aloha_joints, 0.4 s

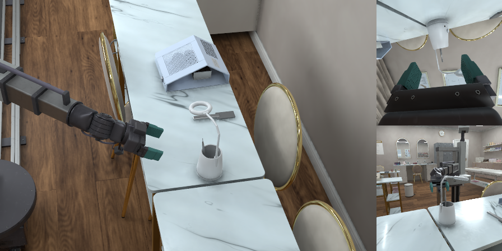R joints 41 101 101 51 -38 123, 667 -430 130, 91 -17 -39, 18 98 0, 88. Torso joints 490. Camera 441 -1670 1429, 18 70 -69, 98 -20 5
[0.724, 0.101, 0.101, 0.887, -0.658, 2.144, 0.93, 0.490]

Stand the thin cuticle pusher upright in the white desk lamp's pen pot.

[0.727, 0.100, 0.100, 0.885, -0.662, 2.144, 1.00, 0.490]
